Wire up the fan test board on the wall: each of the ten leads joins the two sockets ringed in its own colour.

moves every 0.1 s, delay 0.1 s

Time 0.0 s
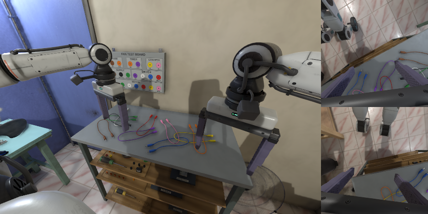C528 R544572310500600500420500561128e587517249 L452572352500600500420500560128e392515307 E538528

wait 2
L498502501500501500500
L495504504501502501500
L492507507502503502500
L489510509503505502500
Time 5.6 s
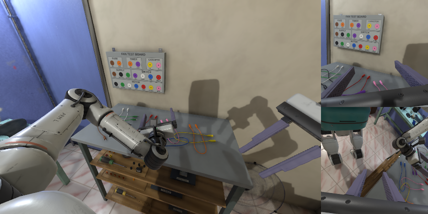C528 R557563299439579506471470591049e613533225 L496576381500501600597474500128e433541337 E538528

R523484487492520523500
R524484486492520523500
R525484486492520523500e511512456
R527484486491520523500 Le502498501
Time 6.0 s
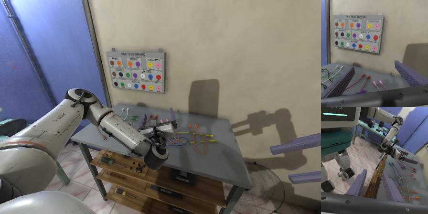C528 R569555292417551524515480597049e621543201 L496576381500501600597474500128e433542337 E538528

R528483486491520522500
R529483486491520521500
R530484486490519521500
R527486487491517519500
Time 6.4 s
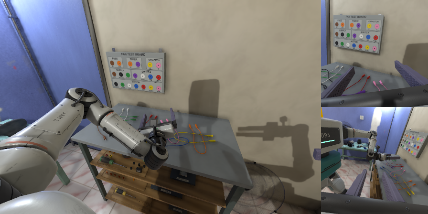C528 R582547286415527545548504588049e622546182 L496576381500501600597474500128e433541337 E538528

R523488489493514515500
R518491491495510510500
R512495494496507507500
R506497498
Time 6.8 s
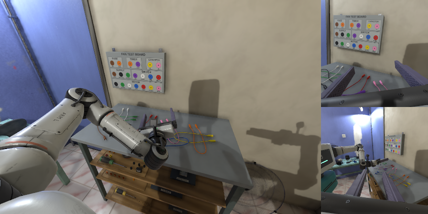C528 R590543281420516558560522577049e621546172 L496576381500501600597474500128e433541337 E538528

hold
R500500500
R500501500500500500500
R500500500 L500499500
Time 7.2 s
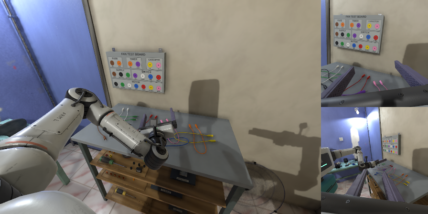C528 R592542281421515560562526574049e620546170 L496576381500501600597474500128e433541337 E538528

R500495500e500496500 L500495500e500496500
R500487500e500488500 L500487500e500488500
R500481500e500482501 L500481500e500482500
R500481500e500480500 L500481500e501480500
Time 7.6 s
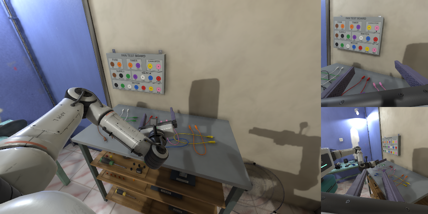C528 R592541281421515560562526574049e620546171 L496575381500501600597474500128e433541337 E538528

R500486500e500484500 L500487500e501485500
Re500492500 L500494500
hold
hold
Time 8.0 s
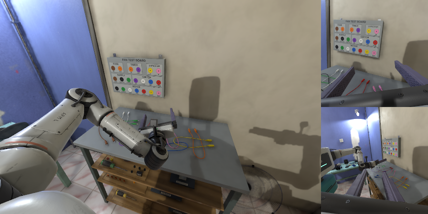C528 R592543281421515560562526574049e620546170 L496576381500502600597474500128e433541337 E538528

hold
hold
R499498499499503499500
R499496499499507499500
R499494497498511498500
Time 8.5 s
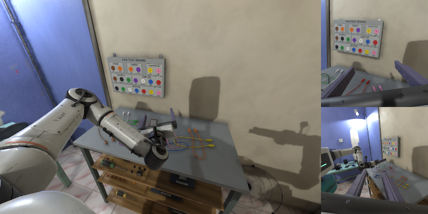C528 R592542280424516563564526572049e620545167 L496576381500502600597474500128e433541337 E538528

R499494497496515498500
R499493497496516497500
R499493497496515497500
R500495497497512498500
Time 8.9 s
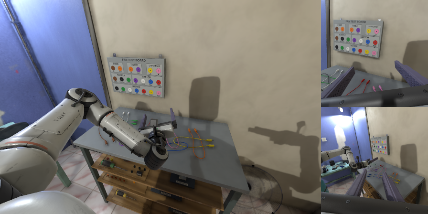C528 R591539279440522577579526555049e615541155 L496576381500501600597474500128e433541337 E538528

R500496498498509499500
hold
R500499500500501499500
R500500500
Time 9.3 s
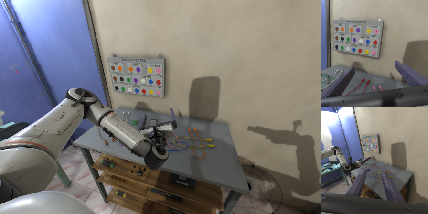C528 R591538279449525582585526545049e614540152 L496576381500501600597474500128e433541337 E538528

hold
hold
B500500504
B500500511
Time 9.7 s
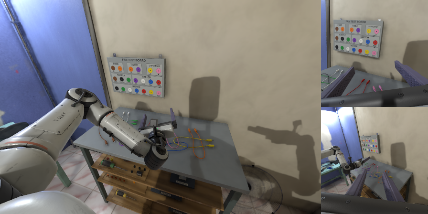C528 R591538279449525582586526545049e614540152 L496576381500501600597474500128e433541337 E537528

B500500519
B500500527
L499500500 B500500534
R500500501 B500500541
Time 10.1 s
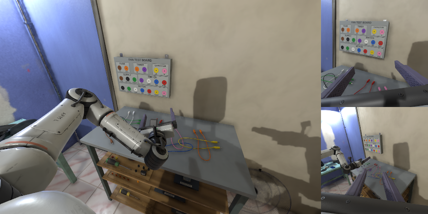C528 R591538279449525582586526545049e613540151 L496576381500501600597474500128e433541337 E537528

B500500548
L499500500 B500500554
B500500560
R499500500 B500500565
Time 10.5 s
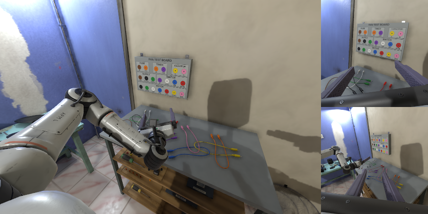C528 R591538279449525582586526545049e615540155 L496576381500501600597474500128e430541335 E537528

B500500569
B500500573
B500500576
R500500501 L499500501 B500500579
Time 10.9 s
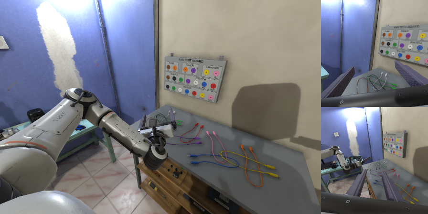C528 R591538279449525582585526545049e615540156 L496576381500501600597474500128e429541335 E537528

B500500581
B500500581
B500500581
B500500581
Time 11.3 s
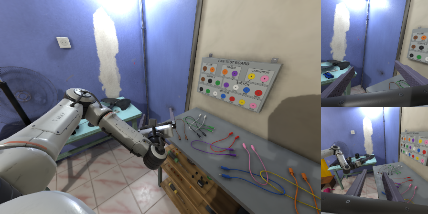C528 R591538279449525582585526545049e616541156 L496576381500502600597474500128e429541335 E538528

L500500499500499500500 B500500580
B500500577
B500500574
B500500570
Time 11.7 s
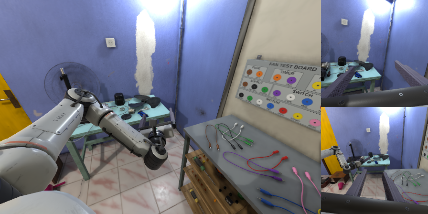C528 R591538279449525582585526545049e615541156 L496576381500502600597474501128e430541335 E538528

B500500566
R500500499 B500500562
L501500500 B500500556
B500500550
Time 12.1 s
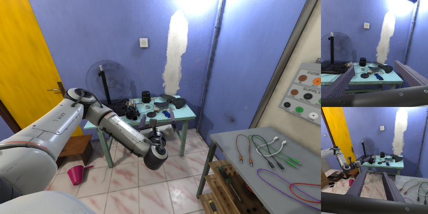C528 R591538279449525582585526545049e615540154 L496576381500502600597474501128e431541336 E538528

B500500543
B500500537
R501500499 B500500529
L501500500 B500500522
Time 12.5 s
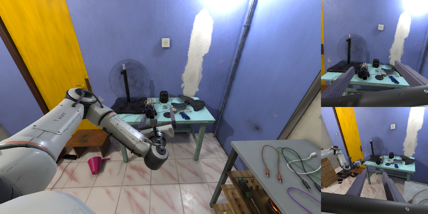C528 R591538279449525582586526545049e614540152 L496576381500502600597474501128e433541337 E538528

B500500514
L501500500
B504500501
B512500500
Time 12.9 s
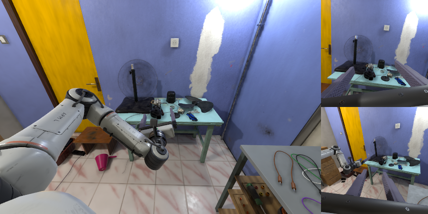C528 R591538279449525582586526545049e614540152 L496576381500501600597474501128e434541337 E538528

B523500500
R501501501 L501501502500501500500 B534500500
B543500500
B550500500
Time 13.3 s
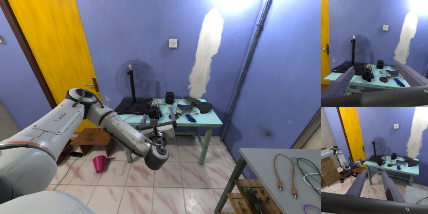C528 R591538279449525583586525545049e614541152 L496576381500501600597474500128e434541337 E538528

B556500501
B561500501
B564500500
B566500500
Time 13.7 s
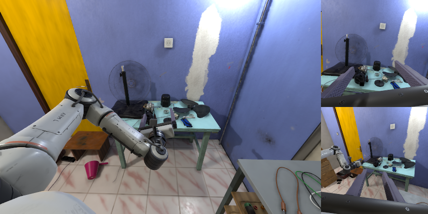C528 R591538278449525582586526545049e616540154 L496576381501501600597474500128e435541340 E538528

B566500500
B564500500
B561500500
B556500501
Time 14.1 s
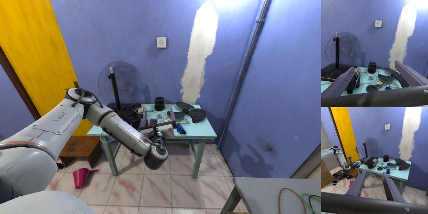C528 R591538278449525582586526545049e615540154 L496576381500501600597474500128e435541339 E537528

B549500501
B541500500
B533500500
B524500500
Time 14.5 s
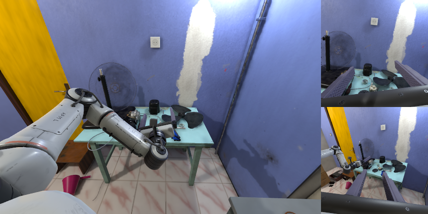C528 R591538278449525582586526545049e614540153 L496576381500501600597474500128e434541338 E537528

B513500500
B504500498
B500500492
B499500482
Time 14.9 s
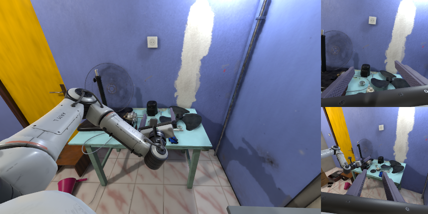C528 R591538279449525582586526545049e613540151 L496576381500501600597474500128e434541337 E538528

B500500470
R501500499 L501500499 B500500460
B500500451
L501500500 B501500443
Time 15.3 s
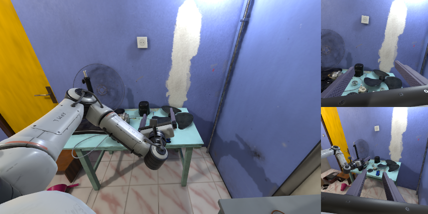C528 R591538278449525582586526545049e612540149 L496576381501501600597474500128e436541338 E538528

B501500436
L501500500 B500500430
R500500499 B500500426
B500500424
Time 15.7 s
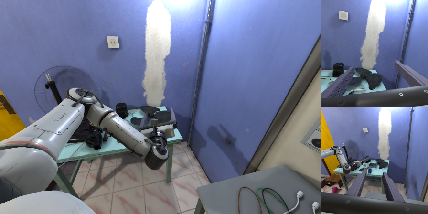C528 R591538278449525582586526545049e611540147 L497576381500501600597474500128e437541338 E538528

L501500500 B500500423
B500500424
L500500500 B500500426
B500500430
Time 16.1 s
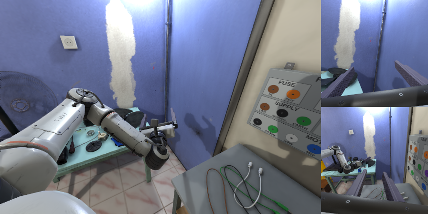C528 R591538278449525582586526545049e611540148 L497576381500501600597474500128e437541338 E537528

B500500435
B500500442
L499500500 B500500450
B500500459
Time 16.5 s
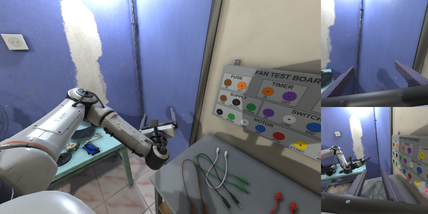C528 R591538278449525582586526545049e612540149 L497576381500501600597474500128e436541338 E537528

R499500501 L499500500 B500500468
B500500479
L499500500 B500500490
R499500501 L498500500
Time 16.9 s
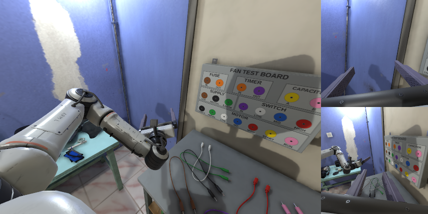C528 R591538278449525582586526545049e613540151 L497576381500501600597474500128e434541337 E537528

hold
hold
L501500500
hold
hold
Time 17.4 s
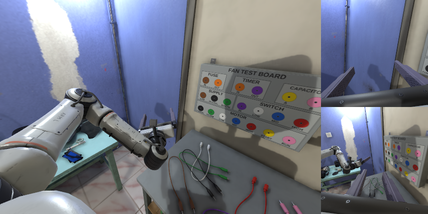C528 R591538278449525582586526545049e613540151 L496576381500501600597474500128e433541337 E538528

hold
E488504
E462512
E429522
E402530
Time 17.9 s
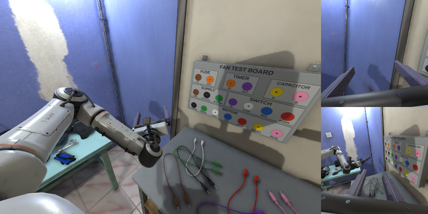C530 R584537291439525575579526556049e623540168 L476575379487501599596474513128e419540327 E530531

E389534
E396532
E420525
hold
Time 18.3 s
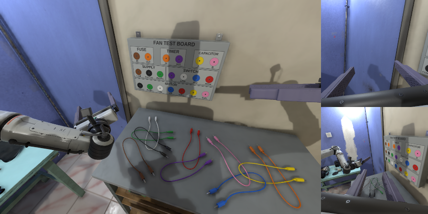C538 R552534320414525544550526583049e637537223 L418573359449501586583474550128e387538288 E506538

hold
hold
hold
hold
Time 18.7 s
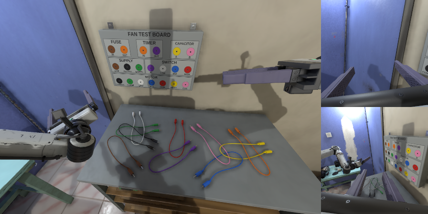C540 R542534326410525534540526588049e637536238 L404572349439501580577474559128e381537276 E500540

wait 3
L502499502501501499500
L507499505502503498500
L514498509503506497500
L521496513504509496500
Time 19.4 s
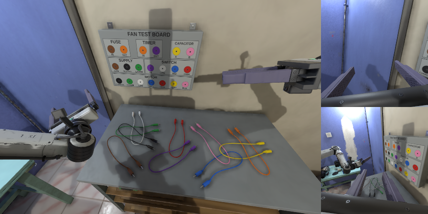C540 R542534326410525534540526588049e637536238 L407571351443501582579470554128e381537276 E500540

L527494516505511494500
L534493519506514493500
L542491520508517492500
L550488520508519491500
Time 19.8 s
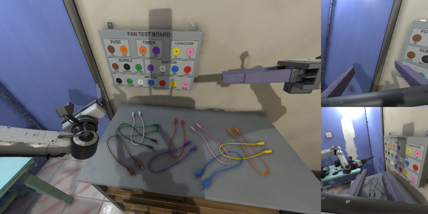C540 R542534326410525534540526588049e637536238 L422568359461497592584457534128e383538278 E500540

L557485518508522490500
L565482515508524489500
L571481511507527489500
L578479505507530490500
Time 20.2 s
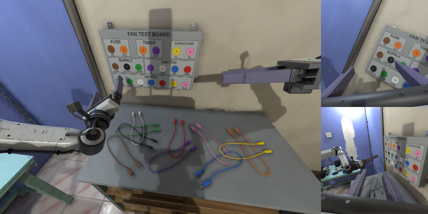C540 R542534326410525534541526588049e637536238 L450560366495489599581442497128e387538282 E500540

L582478496507531490500
L586478487505533491500
L587479477504535493500
L586482467503536496500
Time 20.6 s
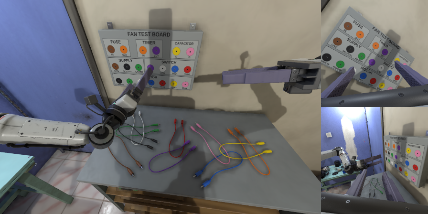C540 R542534326410525534540526588049e637536238 L488551361540478589561434456128e391540286 E500540

L584487458502536498500
L580493451500536501500
L573501444499535505500
L565508440499534509500
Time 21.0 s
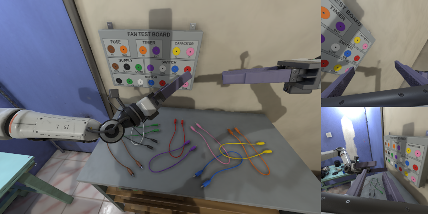C540 R542534326410525534540526588049e637536238 L519547344576477561534434433128e396541289 E500540

L556516439499532512500
L546525442499528515500
L536532447499524518500
L527537454499521521500
